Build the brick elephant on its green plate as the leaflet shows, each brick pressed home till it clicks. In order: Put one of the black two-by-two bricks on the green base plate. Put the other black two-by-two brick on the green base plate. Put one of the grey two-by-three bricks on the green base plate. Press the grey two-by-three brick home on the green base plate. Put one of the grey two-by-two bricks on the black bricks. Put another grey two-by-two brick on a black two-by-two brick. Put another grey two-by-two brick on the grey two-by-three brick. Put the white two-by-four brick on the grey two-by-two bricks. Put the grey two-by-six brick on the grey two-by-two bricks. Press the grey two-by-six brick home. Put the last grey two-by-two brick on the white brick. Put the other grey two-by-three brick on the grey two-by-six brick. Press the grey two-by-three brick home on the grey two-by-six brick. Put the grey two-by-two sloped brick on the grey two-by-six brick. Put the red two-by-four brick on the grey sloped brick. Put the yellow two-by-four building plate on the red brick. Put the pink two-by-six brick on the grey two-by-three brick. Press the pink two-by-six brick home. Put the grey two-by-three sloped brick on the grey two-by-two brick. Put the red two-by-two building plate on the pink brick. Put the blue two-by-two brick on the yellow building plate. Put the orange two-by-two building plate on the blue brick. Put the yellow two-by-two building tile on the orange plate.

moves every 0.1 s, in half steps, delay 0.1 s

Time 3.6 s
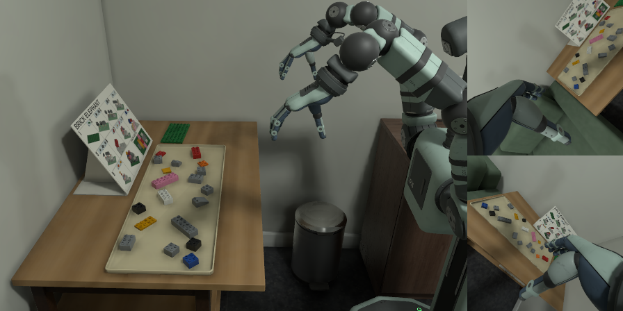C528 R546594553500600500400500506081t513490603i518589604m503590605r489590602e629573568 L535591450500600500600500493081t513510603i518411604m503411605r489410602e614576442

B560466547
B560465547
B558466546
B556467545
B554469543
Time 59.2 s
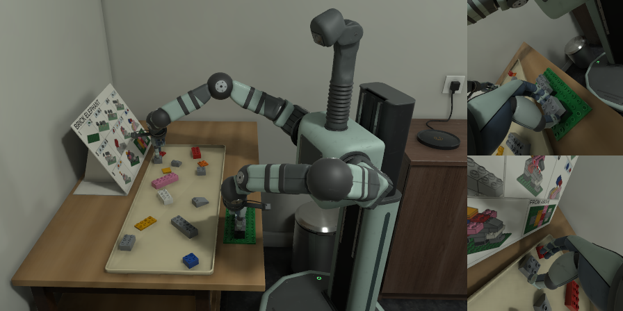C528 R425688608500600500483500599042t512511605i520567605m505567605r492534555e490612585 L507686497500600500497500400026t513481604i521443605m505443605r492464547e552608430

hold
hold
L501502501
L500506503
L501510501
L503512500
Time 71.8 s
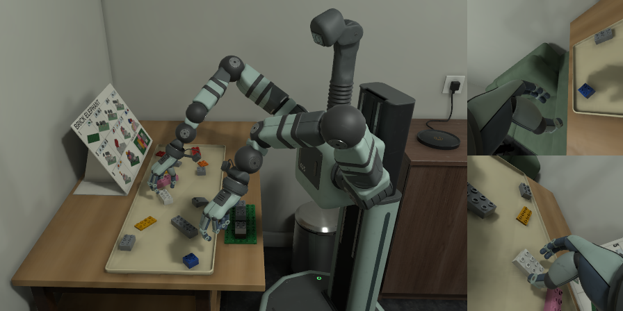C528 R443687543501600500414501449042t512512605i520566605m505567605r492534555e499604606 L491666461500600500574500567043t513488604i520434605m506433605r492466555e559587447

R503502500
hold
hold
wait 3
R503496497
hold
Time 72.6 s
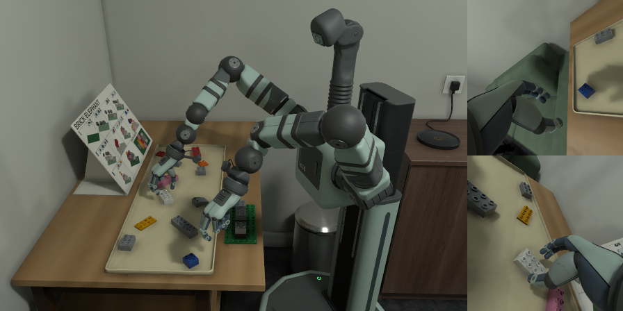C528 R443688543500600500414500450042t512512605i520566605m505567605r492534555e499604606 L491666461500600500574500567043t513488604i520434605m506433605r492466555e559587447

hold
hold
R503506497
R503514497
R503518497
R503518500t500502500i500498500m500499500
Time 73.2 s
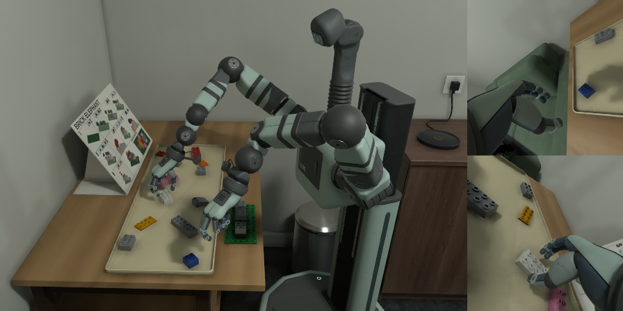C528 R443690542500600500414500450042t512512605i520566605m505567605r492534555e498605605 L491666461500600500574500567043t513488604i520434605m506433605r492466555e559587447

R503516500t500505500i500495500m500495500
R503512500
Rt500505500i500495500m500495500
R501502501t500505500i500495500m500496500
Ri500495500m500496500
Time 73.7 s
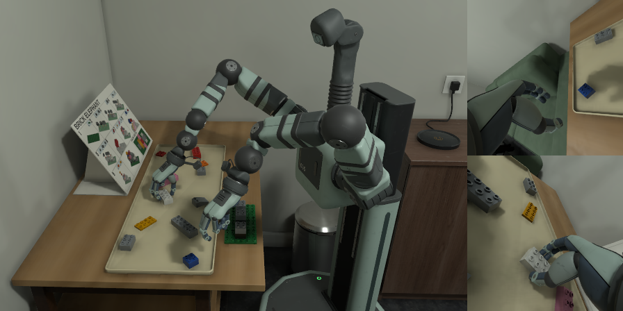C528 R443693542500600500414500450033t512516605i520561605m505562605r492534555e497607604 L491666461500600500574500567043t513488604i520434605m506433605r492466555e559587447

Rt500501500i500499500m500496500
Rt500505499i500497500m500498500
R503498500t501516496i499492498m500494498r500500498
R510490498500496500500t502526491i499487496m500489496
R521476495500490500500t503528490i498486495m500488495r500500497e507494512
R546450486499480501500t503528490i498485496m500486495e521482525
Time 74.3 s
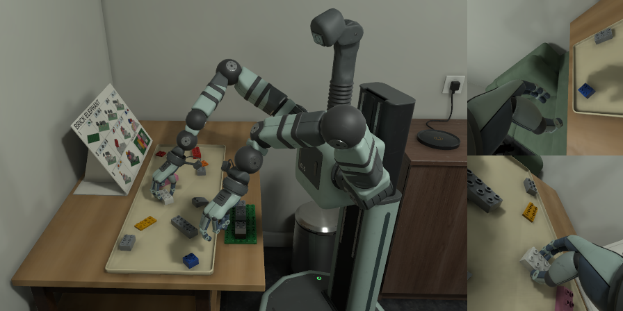C528 R444693542500600500414501449026t512520604i520558605m505559605r492534554e497606605 L491666461500600500574500567043t513488604i520434605m506433605r492466555e559587447

R574434476499466501500r500500498
R598440471500454500500r500500498
R614458467500448500500i498485495r500500498
R621478465500446500500
R621492465500444497500r500500498
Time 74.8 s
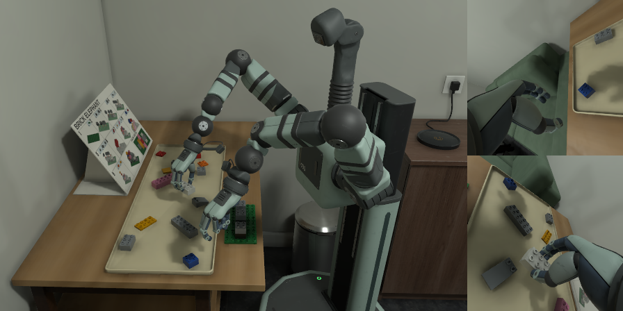C528 R465680536499600500436500423026t512520604i520558606m506559605r492534551e506600613 L492666461500600500574500567043t513488604i520434605m506433605r492466555e559587447

R619498464500444497500
R616500466500446500500e500498494
R609498468500448500500t504528490i499485496m499487495r500501499
R598498471499454499500
R571500479499468499500
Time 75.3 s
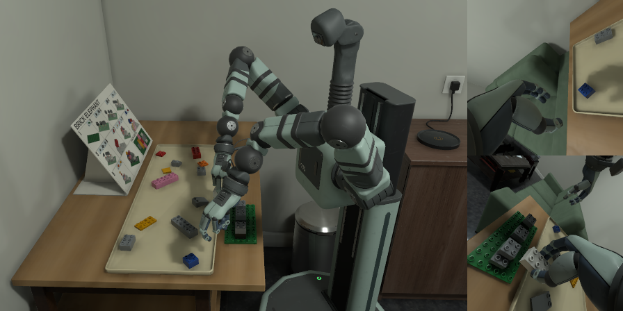C528 R497679527500600500483500401026t512520604i520558605m506559605r492534549e508597613 L491666461500600500574500567043t513488604i520434605m506433605r492466555e559587447

R541504489500482500500r499501499
R518508495500492500500
R507510498
R501506501
hold
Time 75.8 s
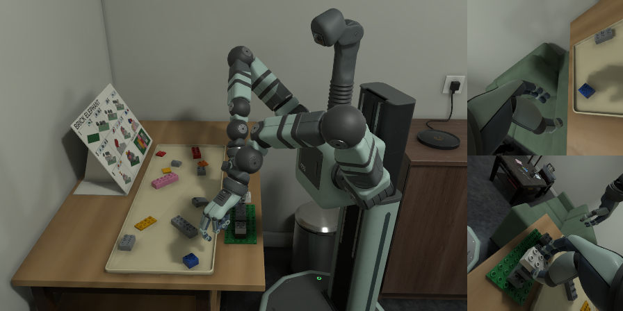C528 R507681524500600500500500400026t513520604i520558605m506559605r491536547e506597609 L491666461500600500574500567043t513488604i520434605m506433605r492466555e559587447

hold
hold
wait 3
R503504500500502500500
R504508501
R506510503500502500500
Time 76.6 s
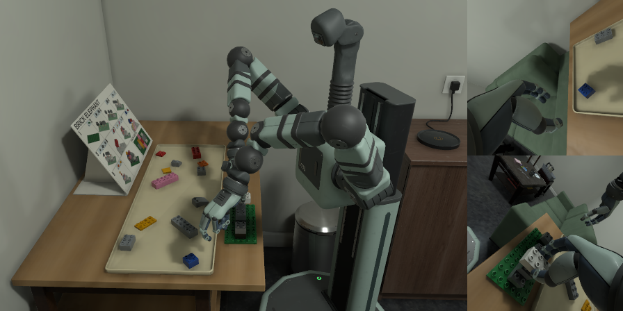C528 R507682524500600500499500400026t513520604i520558605m506559605r491536547e506597609 L491666461500600500574500567043t513488604i520434605m506433605r492466555e559587447

R503510503
R499506499
R497502497
R503500497
R508500500
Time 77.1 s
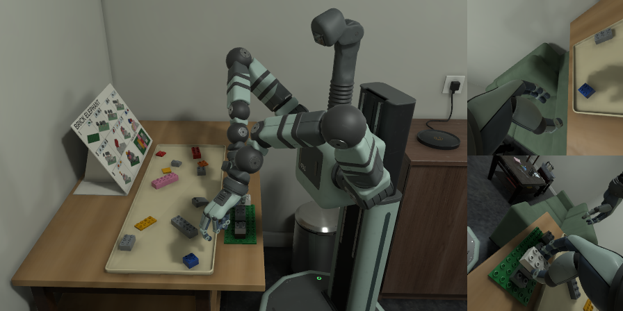C528 R507683524500600500498500400026t513520604i520558605m506559605r491536547e505598608 L491666461500600500574500567043t513488604i520434605m506433605r492466555e559587447

R504500504
R497500506
R496500499
R500500492
R504500498
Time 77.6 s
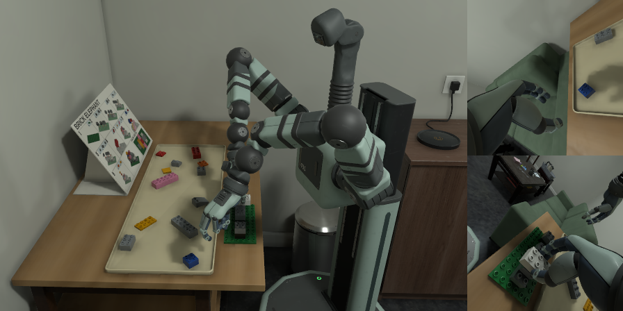C528 R507683524500600500498500400026t513520604i520558605m506559605r491536547e505598609 L491666461500600500574500567043t513488604i520434605m506433605r492466555e559587447

R507502507
R504508507
R501514501
R500518500501500499500
R500518500
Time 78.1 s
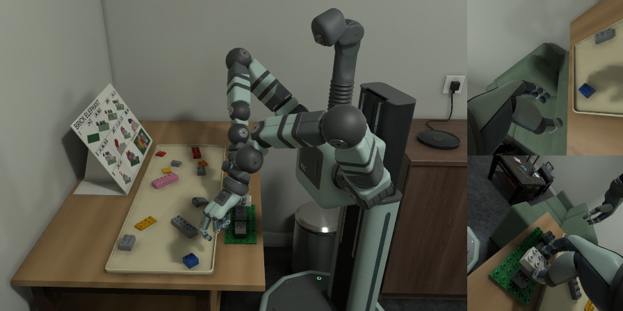C528 R507684524500600500498500400026t513520604i520558605m506558605r491536547e505598608 L492666461500600500574500567043t513488604i520434605m506433605r492466555e559587447

R501516501
R501516501
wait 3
R500508503t501515496i499493498m500494498
R500502503t499500500i500499500m500499500
R501500501t500499500i500501500m500501500
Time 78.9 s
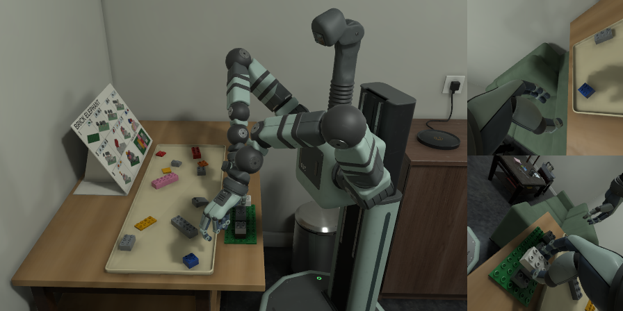C528 R507684524500600500499500400026t513519604i520558605m506558604r491536547e504598608 L491666461500600500574500567043t513488604i520434605m506433605r492466555e559587447

R501498501t500499500 L501498501
R501496501i500501500m500501500 L499498507
R501494501t500500499 L492498517
R503484500t500496500i500504500m500504500 L479498540
R501474501t500492500i500508500m500508500r500499504 L462498563
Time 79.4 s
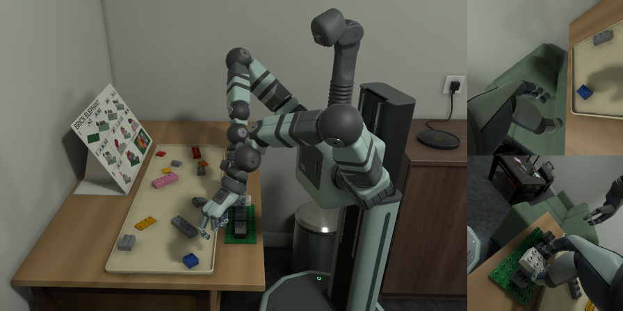C528 R507683524501600500498500400031t513517604i521560605m506560605r491536547e505598608 L490666464500600500574500567043t513488604i520434605m506433605r492466555e558587449

R495466511t500493500i499506500r501498505 L448504585e434508573
R488464524500498500500t500497500m500504500r501498506 L440512600e428518586
R471478552500496500500t500501500m499500500r500499505 L438532604e425532594
R454494578500494500500r500500503 L438550601e427544596
R444500595500494500500e527558594 L442564594e432556593
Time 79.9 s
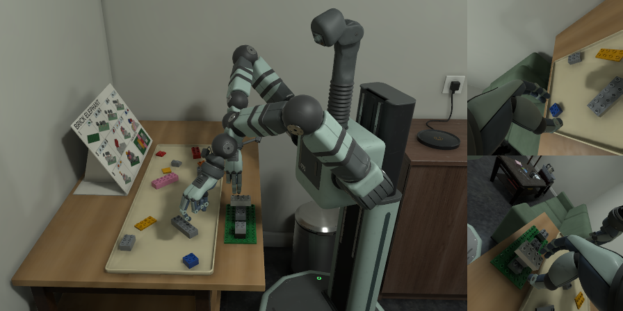C528 R502676532500600500500500400043t513511604i520566605m505567605r492533554e511598618 L474671488500600500574500567043t513488604i520434605m506433605r492466555e542590469

R440500605500492500500e533564588 L450570582e442564583
R437500608501492501500r500500501e529572577 L466564556
R437498608501492501500e522578562 L483552530
R437500608501492501500e514570543 L495532511
R437502608501492501500e509546525 L500514500
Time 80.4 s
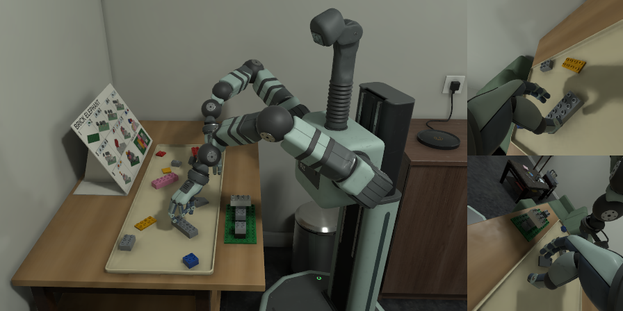C528 R485676561500600499508499400042t513512604i520566605m505567605r492534556e519617641 L464688505500600500574500567043t513488604i520434605m506433605r492466555e528604488

R440516605503492500500e503522511 L503504497
R444530595503494500500
R460542569504496501500
R476548540
R491536519501498501500
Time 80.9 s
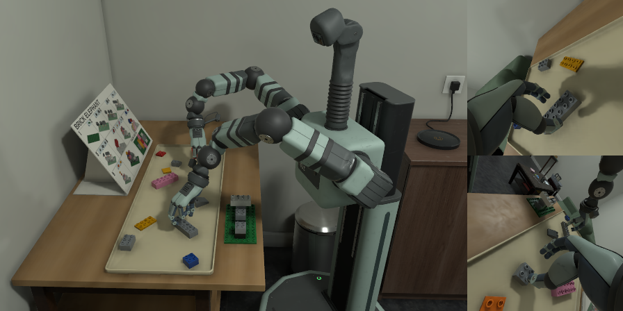C528 R470684585501600500513500401042t513512604i520566605m505567605r492534556e520625644 L464689505500600500574500567043t513488604i520434605m506433605r492466555e527605489

R499518504
R501506499
hold
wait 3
L503498497
hold
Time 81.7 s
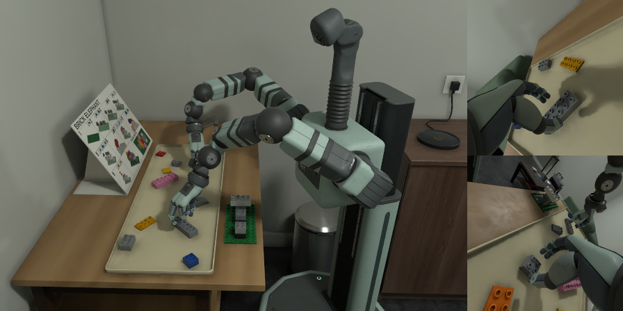C528 R469688587500600500514500401042t513512604i520566605m505567605r492534556e519626644 L464689505500600500574500567043t513488604i520434605m506433605r492466555e527605489

L503500497
L503500497
hold
hold
L506506497
L507514496500498500500
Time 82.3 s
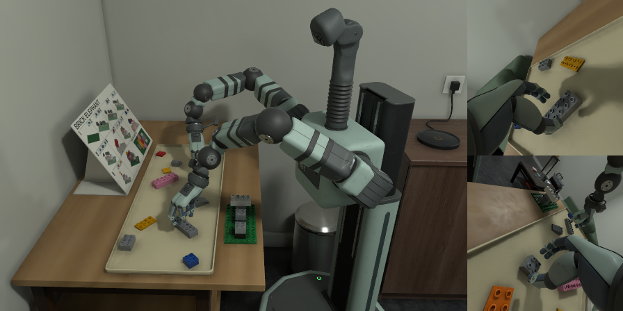C528 R469688587500600500514500401042t513512604i520566605m505567605r492534556e519626644 L464689505500600500574500567043t513488604i520434605m506433605r492466555e527605488

L507522496
L504522498t500498500i500502500m500502500
L503518500t500495500i500505500m500505500
L501514499
L501508499t500495500i500505500m500505500
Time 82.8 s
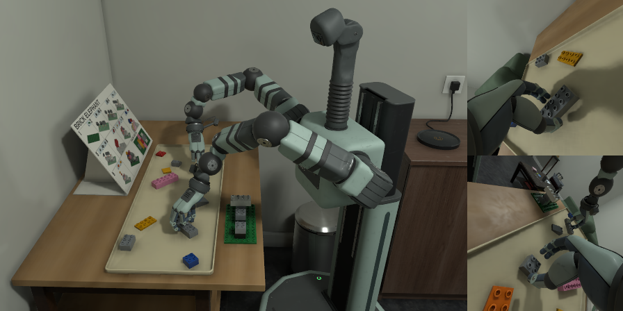C528 R469688587500600500514500401042t513512604i520566605m505567605r492534556e519626644 L465694504500600500573500568039t513487604i520435605m506435605r492466555e526608488

Lt500496500i500505500m500505500
Lt499496500i500505500m500505500
Li500505500m500505500
Lt500497499i500502499m499502499
L504498498t501489498i499504499m499505498r500500498
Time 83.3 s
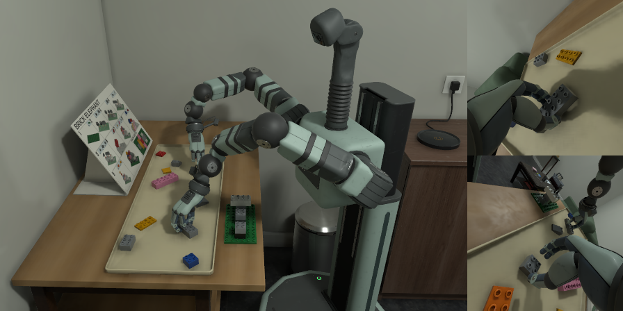C528 R469688587500600500514500401042t513512604i520566605m505567605r492534556e519626644 L465695504500600500573500568029t513483605i520441606m506441606r492466555e525608488

L511488500500504500500t502481495i499507498m499508497
L523474499500510500500t502480495i499509498m500509497r500500497
L552448500500526500500t502480495i499510498m500510497
R504498498 L584430501500542500500r500500498
L610436502501554501500r500500498
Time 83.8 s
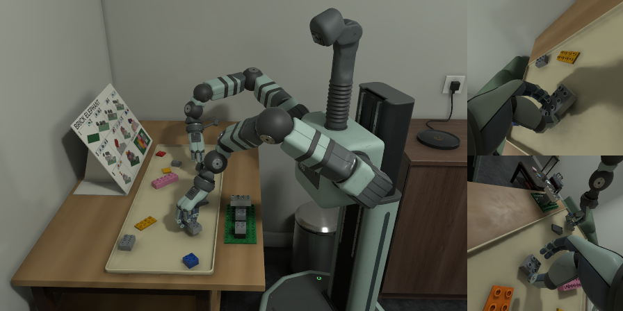C528 R469688587500600500514500401042t513512604i520566605m505567605r492534556e519626644 L470689505500600500580500560027t513481604i520442605m505442605r492466553e529601484

L625456504500562500500i499510497r500500498e569442411
L623480503500562500500
L610496502500556500500r500500498
L581502502499542499500
L548504501500524497500
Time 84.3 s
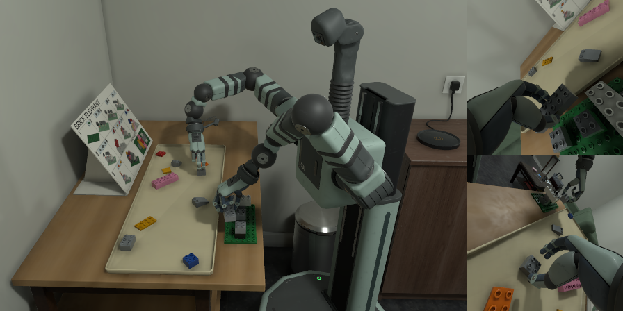C528 R470688587500600500514500401042t513512604i520566605m505567605r492534556e519626644 L501680505499600500599501511026t513481604i520442605m505442605r492466550e547587463

L523508502501512499500r500499498
L508512500
hold
hold
Lr500499499
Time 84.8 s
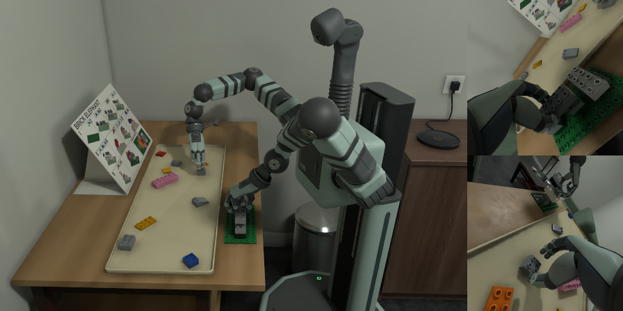C528 R469688587500600500514500401042t513512604i520566605m505567605r492534556e519626644 L507682505500600500600500499026t513481604i520442605m505442605r492465548e549587459

hold
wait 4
L504502496499498499500
L503506491
L501508493
L501510499
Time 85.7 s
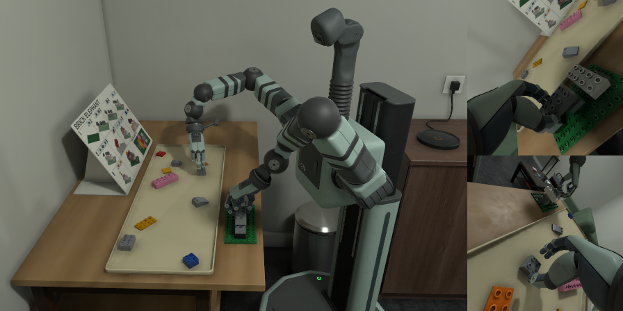C528 R469688587500600500514500401042t513512604i520566605m505567605r492534556e519626644 L507682505501600499600499500026t513481604i520442605m505442605r492464547e548587459

L504510501
L506508500
L501504496500498500500
L498502493500494500500
L500502500
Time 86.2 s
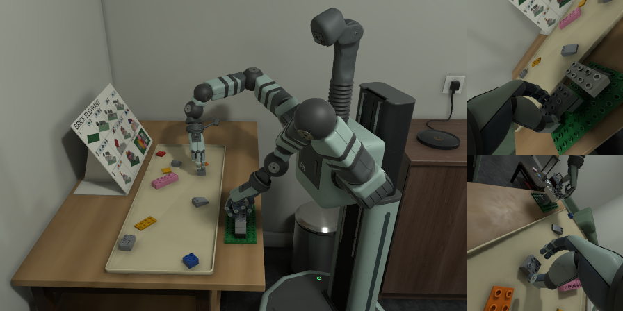C528 R469688587500600500514500401042t513512604i520566605m505567605r492534556e519626644 L507684504501600500600499500026t513481604i520442605m505442605r492464547e547588460

L503500506
L507500501500506500500
L508502494500510500500
L501502493500508500500
L494500495
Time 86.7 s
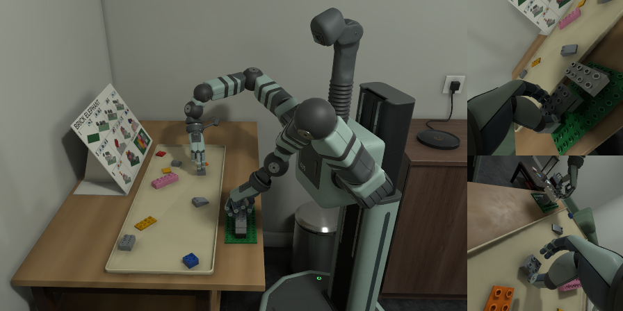C528 R469688587500600500514500401042t513512604i520566605m505567605r492534556e519626644 L507684504500600499600500498026t514481604i520442605m505442605r492464547e547588459

L500500500500498500500
L507502504500494500500
L509506503
L504508498
hold
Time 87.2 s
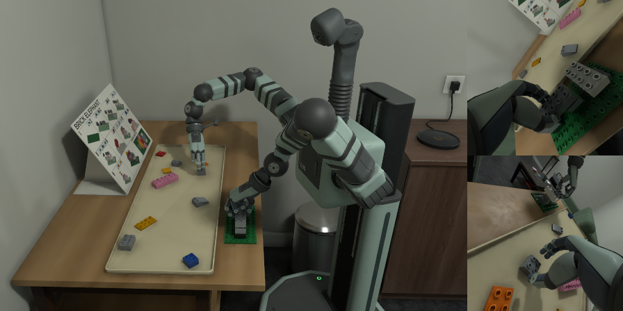C528 R469688587500600500514500401042t513512604i520566605m505567605r492534556e519626644 L507684505500600499600500499026t513481604i520442605m505442605r492464547e547588460

hold
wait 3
L503504497t500490498i499505499m500505498
L503500497t499500500i500501500m500501500
L501498499t500501500i500499500m500499500
hold
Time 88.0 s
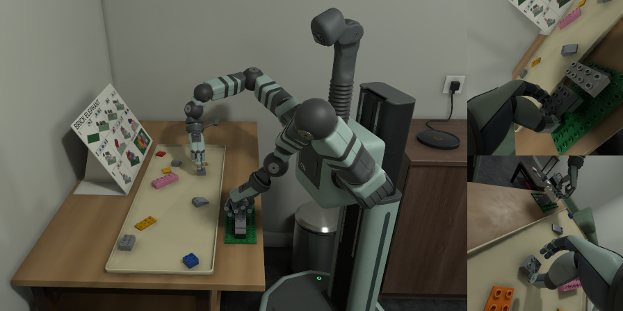C528 R469688587500600500514500401042t513512604i520566605m505567605r492534556e519626644 L507684504501600499600499499028t513483605i520442605m506442605r492464547e547588460

L504498498t501500500i500499500m500499500
L504496498i500498500m500499500
L501488499t500502500i500497500m500497500
L501480499t500502500
L500478500i500499500e511498488
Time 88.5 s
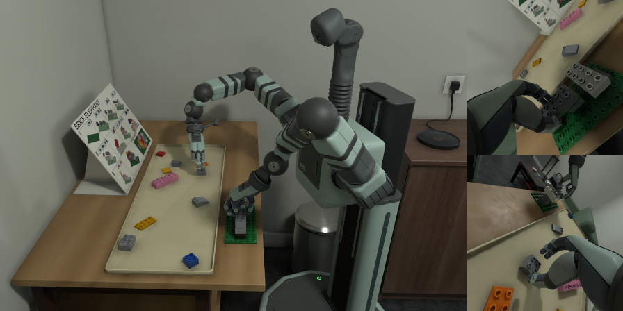C528 R469688587500600500514500401042t513512604i520566605m505567605r492534556e519626644 L507683504501600499600499499033t513484605i520439605m506439605r492464547e548588459

L494480500m500498500r500501502
L483488501t499500500i500499500r500501504
L476496499501500501500r500502507
L480502501
L486502500t500499500r500501505
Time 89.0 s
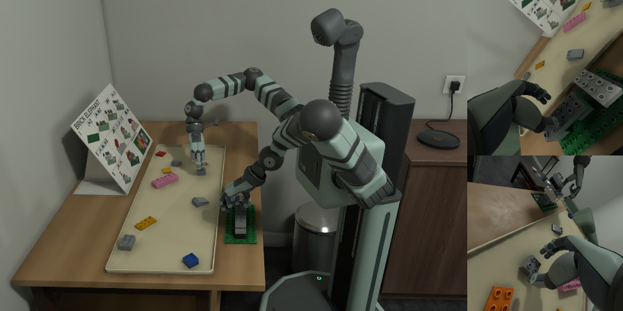C528 R469688587500600500514500401042t513512604i520566605m505567605r492534556e519626644 L503680505500600500600500499036t512485605i520437605m506437605r492466552e549588457

L494506500
L501510499
L503514500
L504522498
L503530497
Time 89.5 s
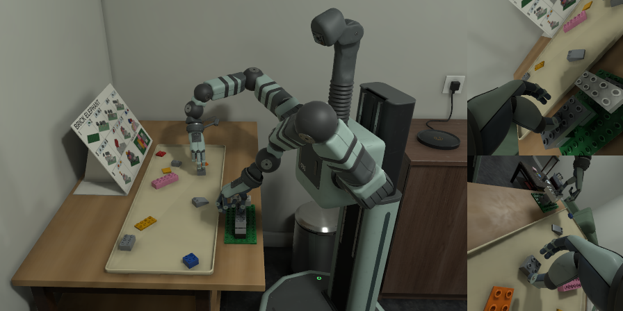C528 R470688587500600500514500401042t513512604i520566605m505567605r492534556e519626644 L501681505500600500600500499036t512485604i520437605m506437605r492467555e547589458

L503532497
hold
L504530496t503499501
Lt503499501
Lt504498501
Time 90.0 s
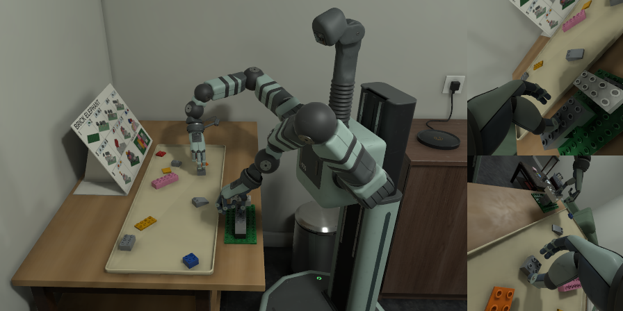C528 R470688587500600500514500401042t513512604i520566605m505567605r492534556e518626644 L501682505501600501600499499036t511486604i520437605m506437605r492467555e546590457

hold
Lt504498502
Lt505498502
Lt505497502
R499500499 L506528497
R499506499 L506516497t505497501
R499514499 L506502497
R500518497 L504492498t505498500
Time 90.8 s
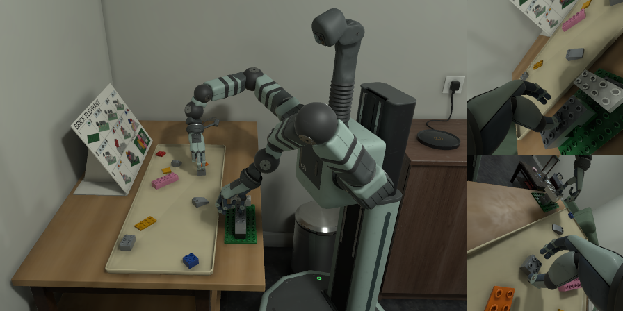C528 R469689587500600500514500401042t513512604i520566605m505567605r492534556e518626644 L501682505502600500600498499035t512484605i520437605m506437605r492467555e547590457

R503518497t500502500i500498500m500499500 L503486500t504498500
R506514500t500505500i500495500m500496500 L501480499t500500499
R504510501501502501500 L496478496t497502499
R503506500t500504500i500495500m500496500 L471486487t496505499i500496500m500497499
R501504499500500500500t500504500i500495500m500496500 L443492479t497505500m500497500
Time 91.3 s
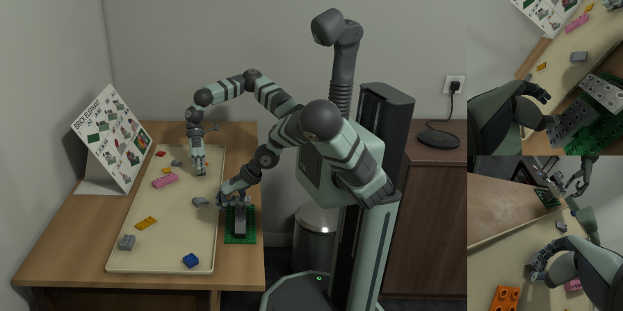C528 R469693587500600500513500401034t513516604i520562606m505563605r492534556e518627644 L500678505500600500600500499034t515484604i520437605m506436605r492467555e549588457

Rt500504500i500494500m500496500 L413498473500502500500i500497500e471534475
Ri500494500m500496501 L394500467500504500500e464542480
Rt500499500i500499500m501496501 L384502463500504500500e462542491
R504498498t500506499i500496499m500498500 L383500464499504501500e458540504
R505492494t501518496i499491497m500494497r500500498 L383500464499504501500
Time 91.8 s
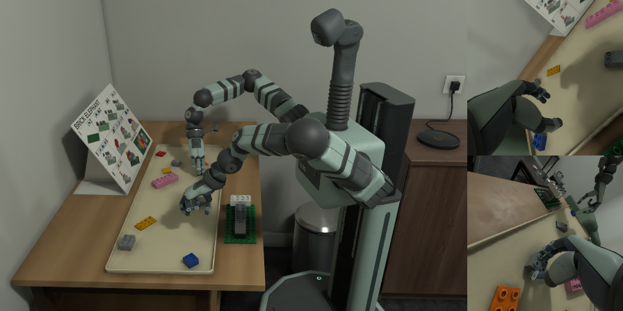C528 R469694586500600500513500401029t513517605i520558606m505559606r492534556e518627644 L472677497501600500600499497042t513488605i520434605m506434605r492467555e542596452

R511480485t502528491i498486496m499490495 L381500463
R523456464500502500500t503529490i498486496m500489495r500500497 L381500463500504503500
R536432441500504500500t503529490i498484495m500488495 L384502463
R548426422500504500500r500500498 L393514465501502501500
R556432410500506500500m499487495r500500498 L403528469501502501500
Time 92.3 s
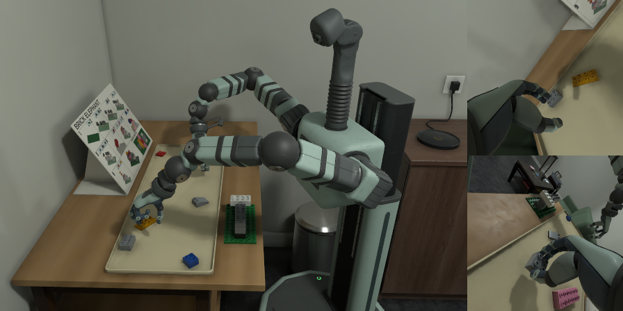C528 R475683577500600500511500401026t513520604i520558606m506558605r492534553e519625645 L439678487501600500600499493042t513488605i520434605m506434605r492467555e529608460

R559452405500506500500r500500498 L430540478500502503500
R562474402499506499500 L459544489
R563490400499506499500r500500498 L481534494
R563496400499506499500e464460450 L496520496
R562498399500506500500e458454439 L501508499
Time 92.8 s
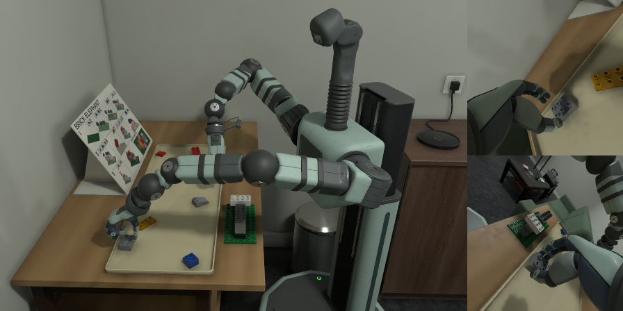C528 R491674551500600501506501400026t513519604i520557606m505558605r492534550e516615638 L425688484500600500600500491042t513488605i520434605m506434605r492467555e519625471

R560500400499508501500r500501498 L503502500500500500500
R555500409497506500500
R548500422499504499500
R535500445499504499500
R522504468t504528490r500501499
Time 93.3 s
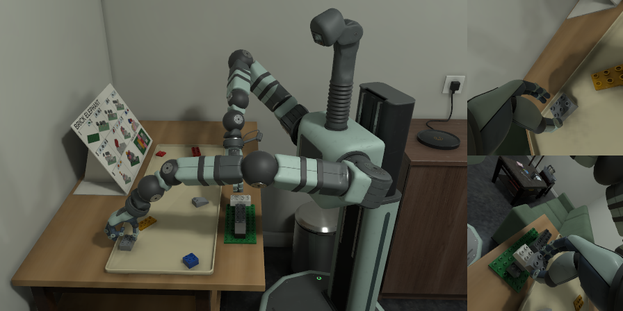C528 R505674527500600501501501400026t513519604i520557606m505558605r492535548e507602618 L425689484500600500600500491042t513488605i520434605m506434605r492467555e519626471

R509508487
R503510497
R500506500
hold
hold
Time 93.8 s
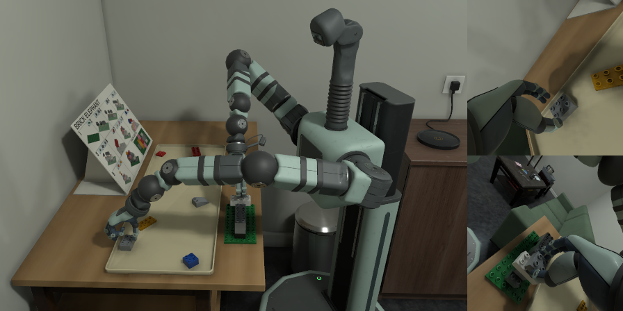C528 R507676524501600500500500400026t513519604i520557606m505558605r492536547e505600613 L425689484500600500600500491042t513488605i520434605m506434605r492467555e519626471

hold
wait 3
R500504497501504499500
R499508499503506497500
R500510500
R501510501
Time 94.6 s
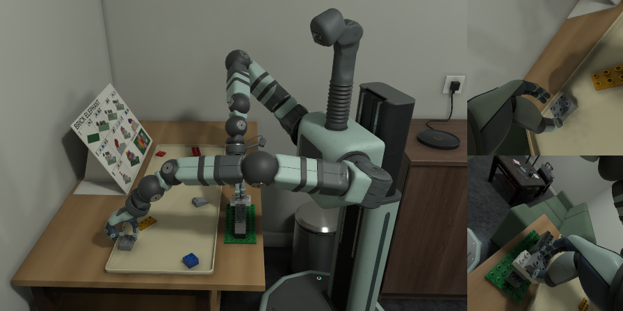C528 R506678524502600501498501400026t513519604i520557606m505558605r492536547e505601613 L425689484500600500600500491042t513488605i520434605m506434605r492467555e519626471

R501506499
R498502496
R503502497
R508500500
R506500503
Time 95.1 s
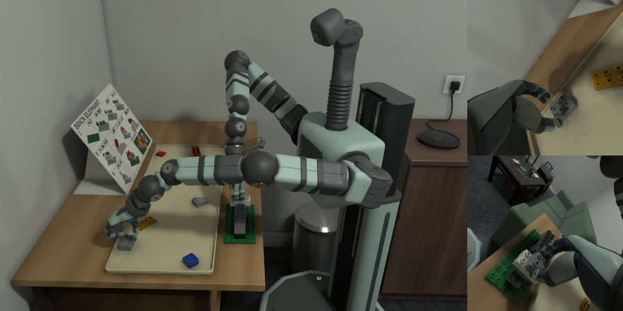C528 R506678524502600501498501400026t514519604i520557605m505558605r492536547e504601612 L425689484500600500600500491042t513488605i520434605m506434605r492467555e519626471

R499500504
R497500497
R500500492
R506500497
R509500505
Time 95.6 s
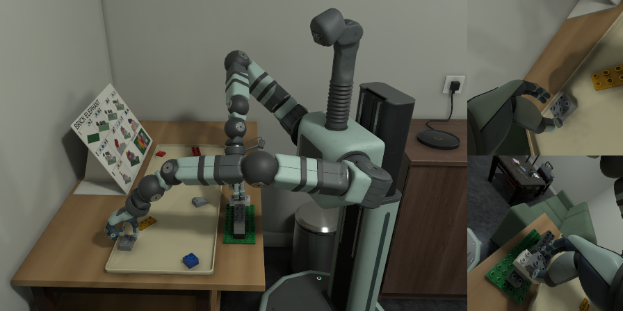C528 R506678524502600501498501400026t514519604i520557605m505558605r492536547e504601612 L425689484500600500600500491042t513488605i520434605m506434605r492467555e519626471

R506506505
R500512500
R499518499
R501520499
R500516500t502529489m500489496r500501500
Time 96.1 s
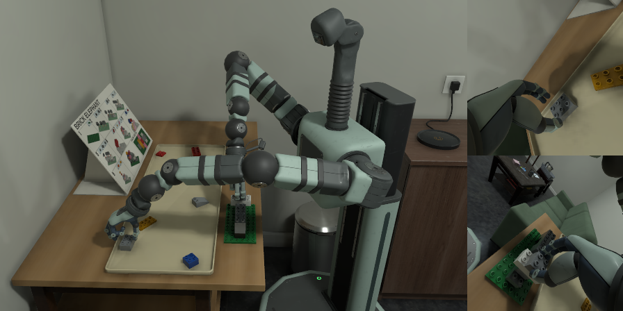C528 R506680524502600500498500400026t514519604i520557605m505557604r492536547e503601612 L425689484500600500600500491042t513488605i520434605m506434605r492467555e519626471

hold
R500516500501502499500
hold
hold
R500508500t501515496i499492498m500494498 L503510500
R500502500t500500501i500500501m500499500 L501518501500502500500
